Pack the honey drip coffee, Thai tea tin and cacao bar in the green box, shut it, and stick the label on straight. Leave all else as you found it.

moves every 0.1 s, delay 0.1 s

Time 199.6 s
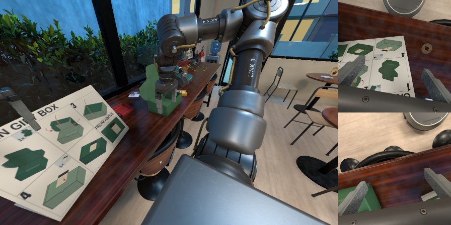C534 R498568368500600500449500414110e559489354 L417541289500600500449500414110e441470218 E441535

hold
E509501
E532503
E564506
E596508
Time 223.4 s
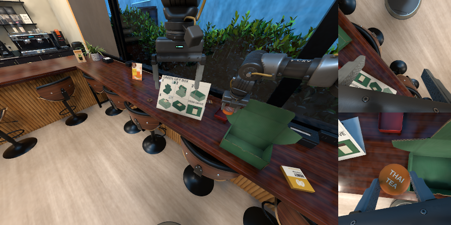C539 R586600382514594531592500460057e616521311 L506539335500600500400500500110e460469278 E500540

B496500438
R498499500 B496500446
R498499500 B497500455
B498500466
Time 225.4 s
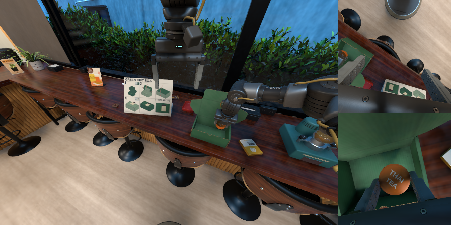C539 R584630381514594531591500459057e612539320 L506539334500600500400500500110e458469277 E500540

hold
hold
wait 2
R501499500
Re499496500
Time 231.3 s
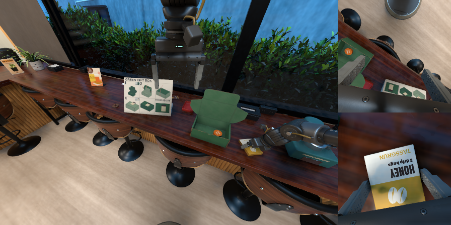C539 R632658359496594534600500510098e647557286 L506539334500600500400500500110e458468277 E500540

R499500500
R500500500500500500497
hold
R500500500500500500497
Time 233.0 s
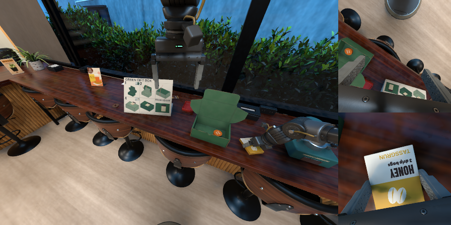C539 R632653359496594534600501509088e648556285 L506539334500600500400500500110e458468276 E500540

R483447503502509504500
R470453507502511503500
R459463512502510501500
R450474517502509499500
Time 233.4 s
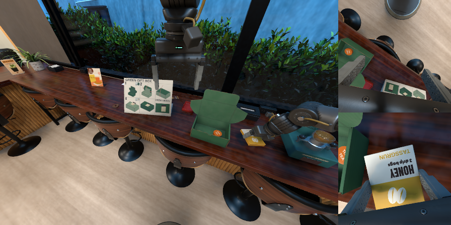C539 R623633362497593537600504496088e649548283 L506539335500600500400500500110e458469278 E500540

R446484521502508498500e473485539
R445492523501507498500
R446496523500507498500
R447500524499508498500
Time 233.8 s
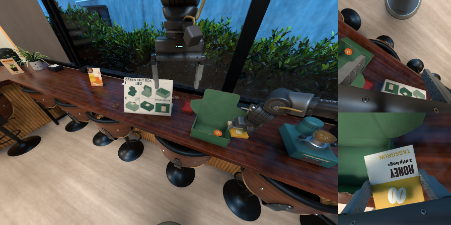C539 R603627369503592539599503486088e638542298 L506539334500600500400500500110e458468277 E500540

R448503525499509499500
R449506527498510500500
R451509527497510500500
R455508526497510501500
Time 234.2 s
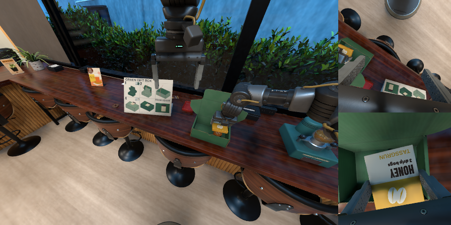C539 R578629381510593535596501471088e616542318 L506539334500600500400500500110e458468277 E500540

R463507522498509501500
R479504512499505500500
R493501503
hold
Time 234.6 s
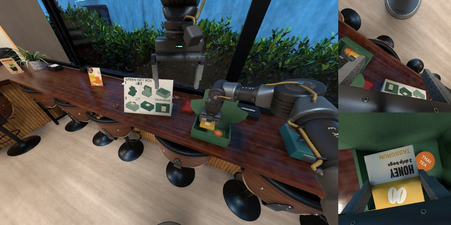C539 R565631389513594531592500461088e597545327 L506539334500600500400500500110e459468276 E500540

hold
hold
hold
hold
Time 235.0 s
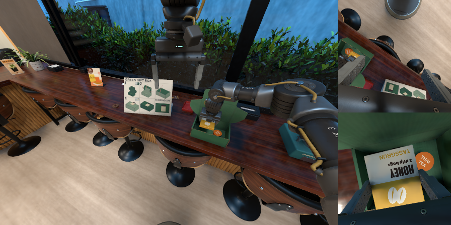C539 R565631389513594532592500461088e596545328 L506539334500600500400500500110e458468277 E500540

R499499501
hold
hold
hold
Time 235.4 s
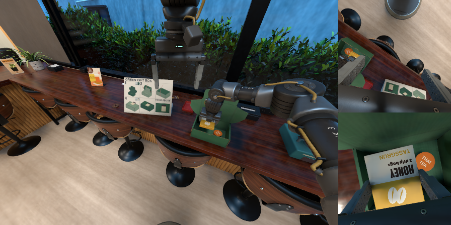C539 R565631389513594532592500461088e596545328 L506539334500600500400500500110e458468277 E500540

hold
R500516503500501500500e494508503
R500533506e491518504
R501540507500501500500
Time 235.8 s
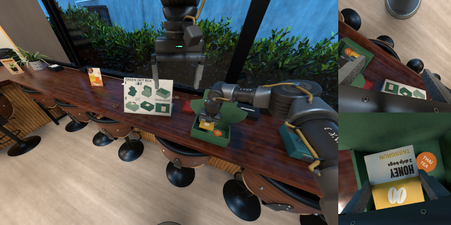C539 R565636390513594531592500461088e596546328 L506539334500600500400500500110e458469277 E500540

R502538508
R502535507
R502529505
R501522503
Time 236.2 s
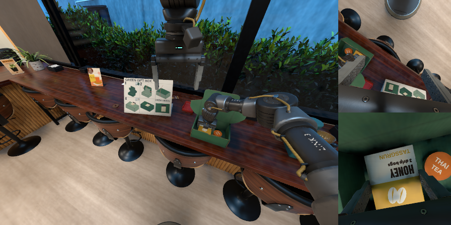C539 R566652393514594531592500460088e591558329 L506540334500600500400500500110e458469277 E500540

R501515502500501500511
R501508501
R500502501501500500500
hold
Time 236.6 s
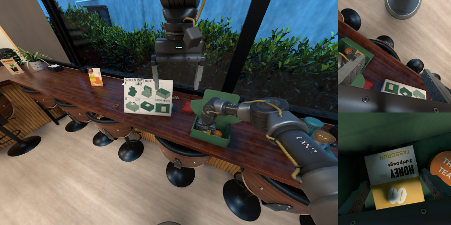C539 R566658394514594531591500459099e588563330 L506540334500600500400500500110e458469277 E500540

hold
hold
hold
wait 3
R501500499
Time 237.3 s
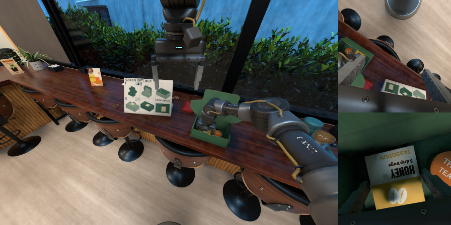C539 R566658394514594532591500459099e589563330 L506540334500600500400500500110e458469277 E500540

hold
hold
hold
R499478498
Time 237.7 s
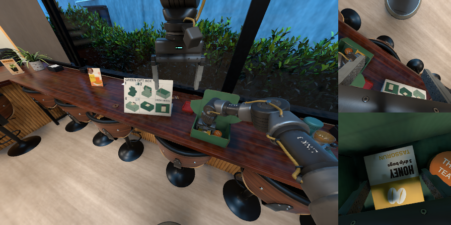C539 R566658394514594532591500459099e589563330 L506540334500600500400500500110e458469277 E500540

R499457496
R499447492
R499447486500498500500
R502445483500490499500e523459490
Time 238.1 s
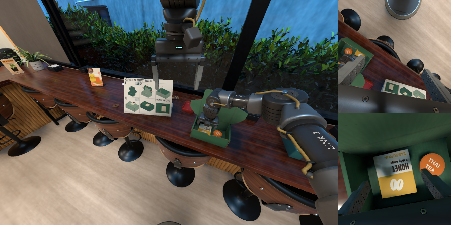C539 R566641391514594532592501460099e594553329 L506540334500600500400500500110e458469277 E500540

R508445481501481497497
R517447481503473495500
R526448482505468495500
R533452482505466495497
